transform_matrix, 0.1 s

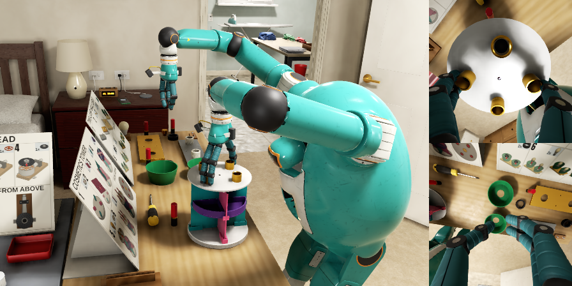R 449 -390 1100, 0 1 -100, 23 -97 0, 18, tips 0 -18 145, 12 17 146, -12 17 147. L 352 8 1017, -3 1 -100, -71 -71 1, 126, tips 0 75 145, 12 -75 145, -12 -72 146. Base. Camera 628 1048 1524, -22 -90 -37, -97 23 3
right matrix: 0.974 0.227 0.003 0.449 0.227 -0.974 0.006 -0.390 0.005 -0.005 -1.000 1.100; gripper: 0.018; thumb: 0.000 -0.018 0.145; index: 0.012 0.017 0.146; middle: -0.012 0.017 0.147
left matrix: 0.709 -0.705 -0.027 0.352 -0.705 -0.709 0.008 0.008 -0.024 0.013 -1.000 1.017; gripper: 0.126; thumb: 0.000 0.075 0.145; index: 0.012 -0.075 0.145; middle: -0.012 -0.072 0.146
base: 0.000 0.000 0.000

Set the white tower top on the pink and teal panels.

right matrix: 0.974 0.227 0.004 0.449 0.227 -0.974 0.006 -0.390 0.005 -0.005 -1.000 1.101; middle: -0.012 0.017 0.146
left matrix: 0.709 -0.705 -0.026 0.347 -0.705 -0.709 0.004 -0.002 -0.021 0.016 -1.000 1.015; gripper: 0.116; thumb: 0.000 0.037 0.151; index: 0.012 -0.044 0.152; middle: -0.012 -0.044 0.151
